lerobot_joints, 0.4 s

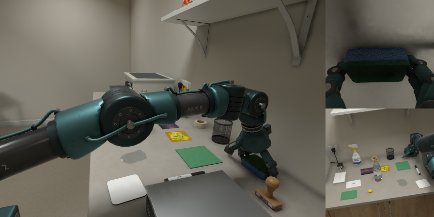R joints -2 65 29 0 63 -89, 905 30 25, 39 1 -92, -1 100 1, 96, tips 0 -64 146, 35 101 130, 12 51 148, -12 51 148, -35 63 147. Camera 396 -349 368, 34 89 -29, 94 -34 6
{"j1.pos": -2.1, "j2.pos": 65.3, "j3.pos": 29.1, "j4.pos": 0.4, "j5.pos": 62.8, "j6.pos": -88.5, "grip.pos": 76, "thumb_x.pos": 0.0, "thumb_y.pos": -64.0, "thumb_z.pos": 145.7, "index_x.pos": 34.5, "index_y.pos": 101.4, "index_z.pos": 130.2, "middle_x.pos": 11.5, "middle_y.pos": 50.6, "middle_z.pos": 148.3, "ring_x.pos": -11.5, "ring_y.pos": 50.5, "ring_z.pos": 148.3, "little_x.pos": -34.5, "little_y.pos": 62.6, "little_z.pos": 146.5}

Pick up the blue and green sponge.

{"j1.pos": -2.1, "j2.pos": 65.3, "j3.pos": 29.1, "j4.pos": 0.4, "j5.pos": 62.8, "j6.pos": -88.5, "grip.pos": 70, "thumb_x.pos": 0.0, "thumb_y.pos": -60.1, "thumb_z.pos": 145.7, "index_x.pos": 34.5, "index_y.pos": 99.4, "index_z.pos": 131.2, "middle_x.pos": 11.5, "middle_y.pos": 46.8, "middle_z.pos": 146.9, "ring_x.pos": -11.5, "ring_y.pos": 46.8, "ring_z.pos": 146.9, "little_x.pos": -34.5, "little_y.pos": 62.8, "little_z.pos": 146.5}
